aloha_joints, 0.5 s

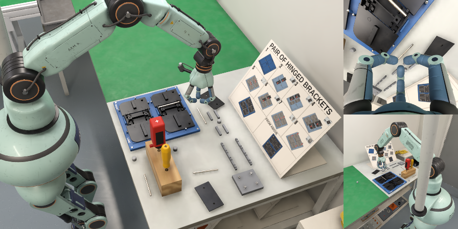R joints 1 50 78 -5 53 -5, 563 -32 878, -12 -7 -99, 98 13 -13, 14, tips 0 -15 133, 13 8 133, -13 8 132. Torso joints 310. Base. Camera 116 -956 1927, 23 63 -74, 94 -35 -1
[0.021, 0.879, 1.364, -0.094, 0.932, -0.094, 0.10, 0.000, -0.015, 0.133, 0.013, 0.008, 0.133, -0.013, 0.008, 0.132, 0.310, 0.000, 0.000, 0.000]

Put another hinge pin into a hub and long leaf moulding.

[0.046, 1.021, 1.229, -0.083, 0.936, 0.014, 0.10, 0.000, -0.016, 0.133, 0.013, 0.008, 0.133, -0.013, 0.008, 0.132, 0.310, 0.000, 0.000, 0.000]
